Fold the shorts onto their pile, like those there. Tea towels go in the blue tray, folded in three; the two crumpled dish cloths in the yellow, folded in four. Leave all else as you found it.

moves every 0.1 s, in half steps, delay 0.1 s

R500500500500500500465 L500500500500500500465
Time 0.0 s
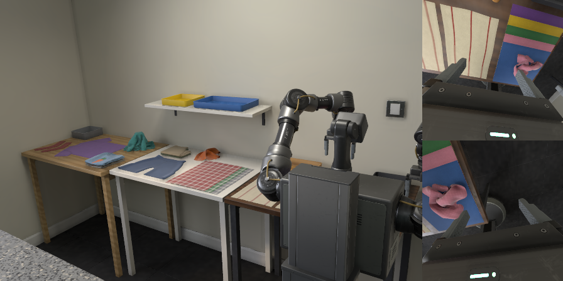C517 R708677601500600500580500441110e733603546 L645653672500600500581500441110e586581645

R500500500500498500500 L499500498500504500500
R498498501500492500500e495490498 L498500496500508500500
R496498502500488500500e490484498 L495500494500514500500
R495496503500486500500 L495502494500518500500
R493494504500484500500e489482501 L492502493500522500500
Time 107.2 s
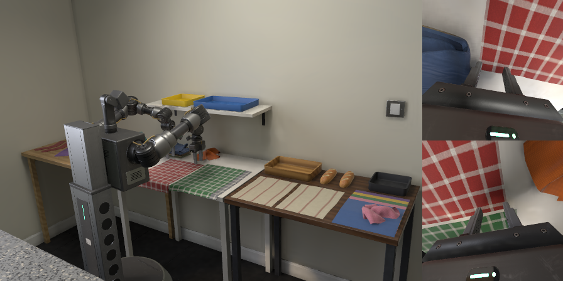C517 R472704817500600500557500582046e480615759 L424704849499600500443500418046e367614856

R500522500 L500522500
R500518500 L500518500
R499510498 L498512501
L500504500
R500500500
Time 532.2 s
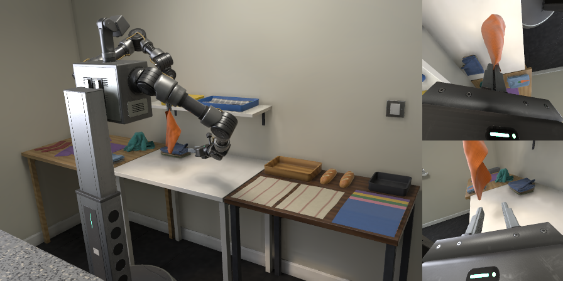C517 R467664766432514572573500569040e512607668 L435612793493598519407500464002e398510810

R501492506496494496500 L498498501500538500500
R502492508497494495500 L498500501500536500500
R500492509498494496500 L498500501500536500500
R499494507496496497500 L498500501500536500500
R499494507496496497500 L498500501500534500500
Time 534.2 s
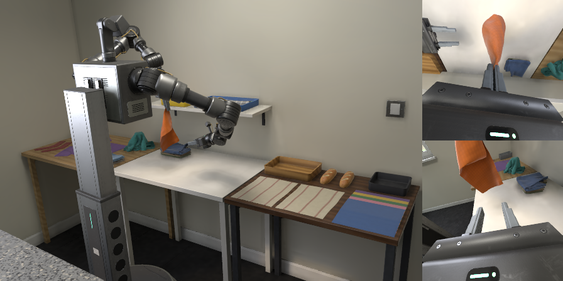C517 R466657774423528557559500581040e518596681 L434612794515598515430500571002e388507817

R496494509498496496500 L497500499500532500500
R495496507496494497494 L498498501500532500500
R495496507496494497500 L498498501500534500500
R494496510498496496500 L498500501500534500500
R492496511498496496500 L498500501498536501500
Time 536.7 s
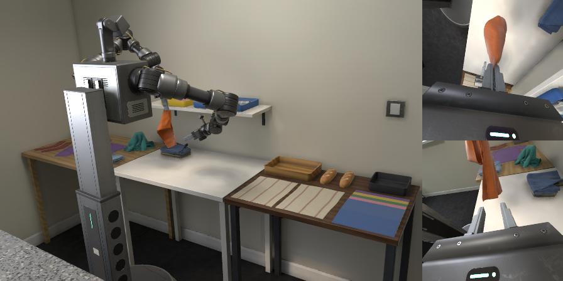C517 R458653784418541541545500589034e518589699 L432612795519598491544500590002e375509829

R490502494501512502500
R486502489502520504500e503518458
R485502488504526504500e502522447
R480504483504532504500
R480504483504534504500
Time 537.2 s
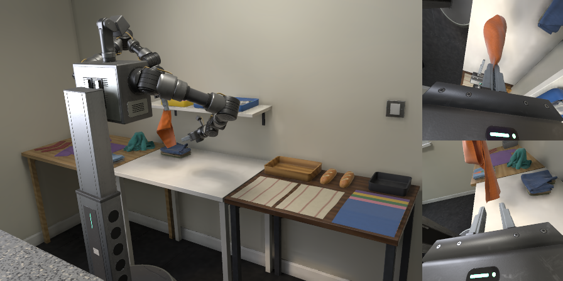C517 R455654782424538553557499582030e518592692 L432612796519598491544500590002e375509829

R479504486503536505500
R479506486503536505500
R480506488504536504500
R481506489504536504494
R482506496506536504500
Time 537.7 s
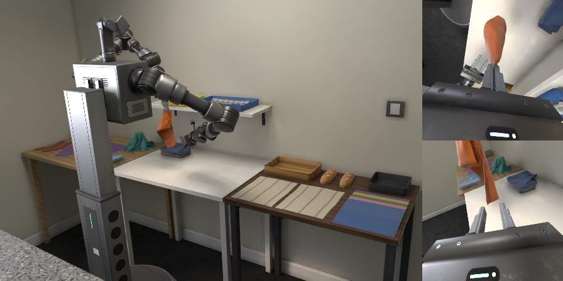C517 R450655779443534574579500561030e515602677 L432612796519598491544500590002e375509829

R479506499507538505500
R475508504509538504500
R474510506508538503500
R476510510505532502500
R479510511504524503500
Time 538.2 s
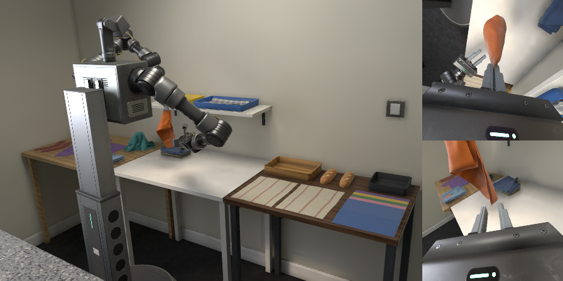C517 R444657779468528590594500534024e505616670 L432612795519598491544500590002e375509829

R480508514503514501497e471530513
R485508519503506501497e483518520
R491506522502500499497
R494506523
R497504521
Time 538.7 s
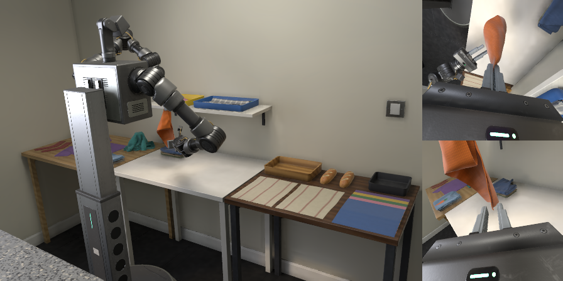C517 R441659784475526593597500526021e498623672 L432612796519598491544500590002e375509829

R497504517
R498502510
hold
hold
hold
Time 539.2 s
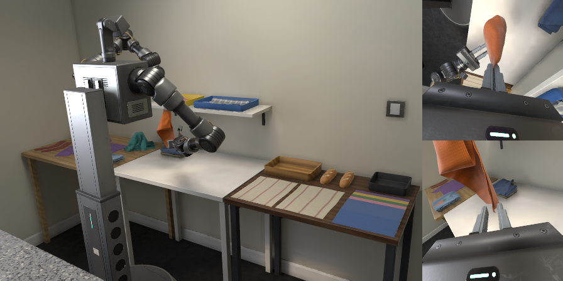C517 R440660786475526593597500526021e497624675 L432612796519598491544500590002e375509829

hold
R499500503
R500502504
R499502507
R501502506
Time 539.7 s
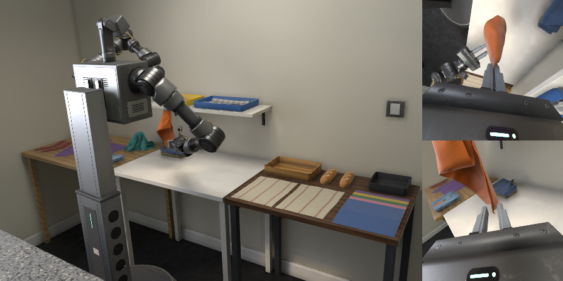C517 R441660787475526593597500526021e497624676 L432612795519598491544500590002e375509829

hold
hold
R498500501
R498500501500500500479
hold
hold
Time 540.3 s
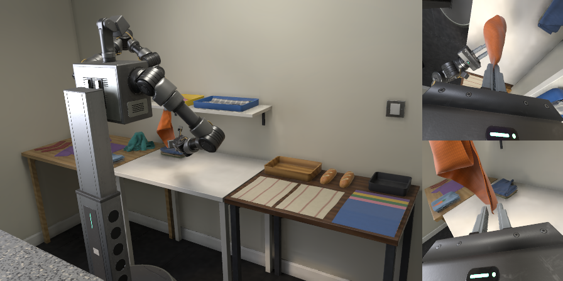C517 R441661788475526593597500526021e497624677 L432612795519598491544500590002e375509829

hold
hold
hold
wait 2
R508492494492496497500 L496504502499492503500
R517482485484492495500 L495510503496482504500
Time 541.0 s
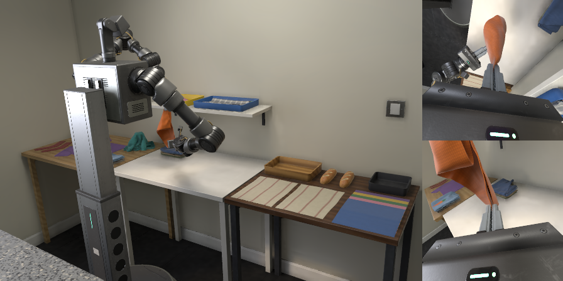C517 R441661788475526593597500526002e497624677 L432612796519598491544500590002e375509829

R526470480476488492500 L492516506495470507500
R529468477471484492500 L491518509493464508500
R529462477468482489500 L489518510493462508500
R527460478468482489500 L487520509493462508500
R520456483469482487500 L485520510493464504500e494514510
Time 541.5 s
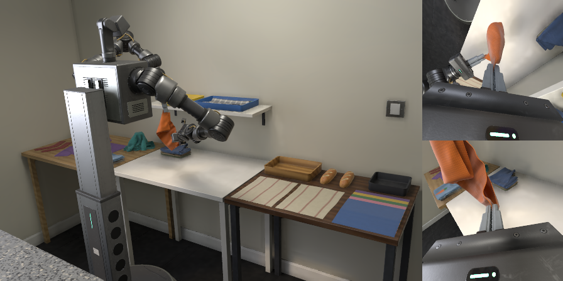C517 R446654783468545583593500536002e510610678 L430616797516598490521506598002e375513831

R517452485470482484500 L485520510492464502500
R516448487469482482500 L483522511491464500500
R515444490469480482500 L483522511490462498500
R517444494469480482500e523376585 L484522513492464497500
R515446495470482484500 L486520512492468497500
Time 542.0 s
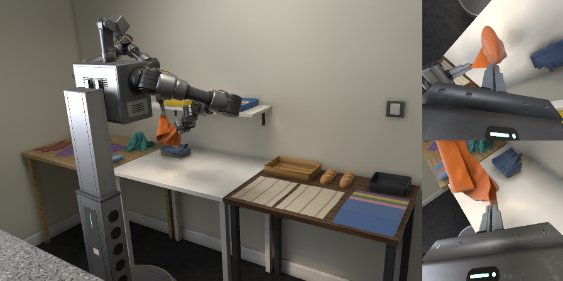C517 R451642779465568564587499549002e521586691 L427621799517598488490513599002e371518835

R512456494475486486500 L488516508495476498500
R510466493481490489500 L491512505496482500500
R506480495487494493500 L495506503497488499500
hold
hold
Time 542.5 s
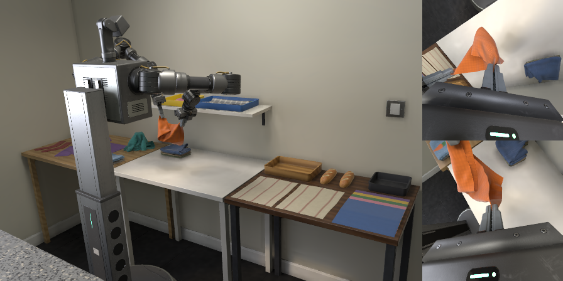C517 R454632778467582547582500558002e522565705 L424625802521597487471518594002e367522839

hold
hold
R498500501
R496500500
hold
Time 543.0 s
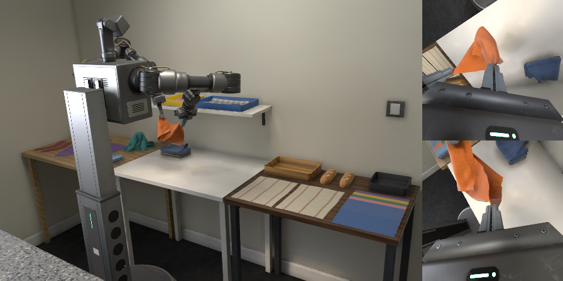C517 R454632778467582546581500558002e522565705 L424625802521597487470519594002e367522839

hold
hold
hold
hold
hold
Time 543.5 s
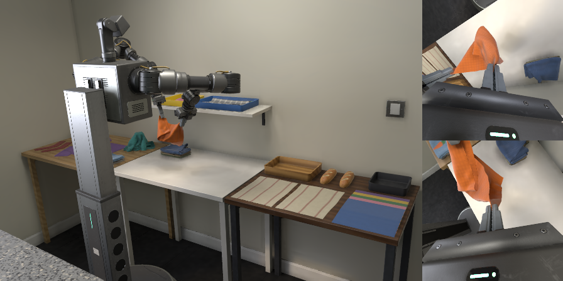C517 R453632778467582546581500558002e522565706 L424625802521597487470519594002e367522839

hold
hold
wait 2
R500496500499498498500 L500500500498498501510
R500492500496496497500 L500502500498496501513
R500488500494494496500 L498502501497492499500
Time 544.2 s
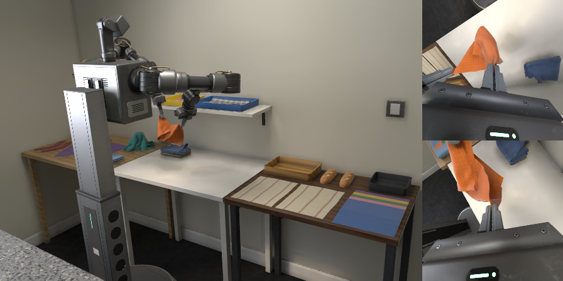C517 R454632778467582546581500558002e522565706 L424625802521597487470519593002e367522839

R500486500493494495500 L498502501496490497514
R501484502492494493500 L496502502495488498500
R501482502491492491500 L496502502495486498507
R501480502489492492500 L497502499495484498500
R500482500489492492500 L497502499495484498507
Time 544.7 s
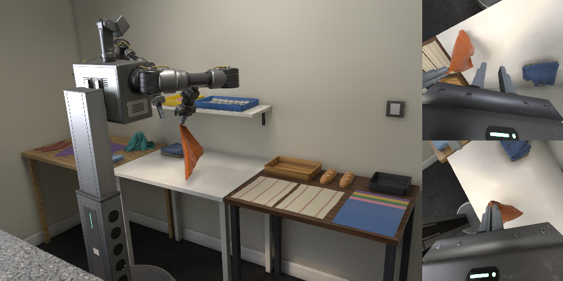C517 R454629778469587539578500562002e521558711 L424625802523596486462522590028e365524840

R500482500489492492500 L498504501493484499500
R500484500491494491500 L496504502492484497515
R500486500491494491500 L496504502492484497500
R500488500492494493500 L495504503490482498500
R500488500492494493500 L493504504487482497500
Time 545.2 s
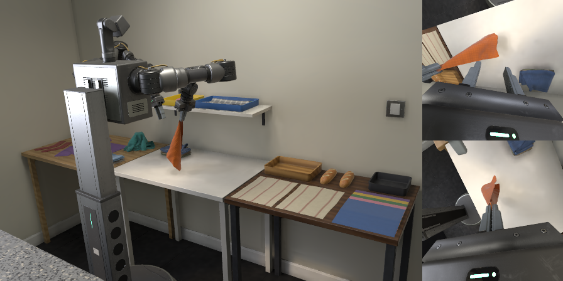C517 R454624779473592530574500567002e517551718 L423626802527595484450528582050e361527843

R502486499494496492500 L493506504487480497500e472514512
R500486500494496492500 L491508505487478497500
R500488500494496492500 L491508505486476498500
R500488500492496493500 L489508505483476497500
R500488500491496491500 L489510505483476497500
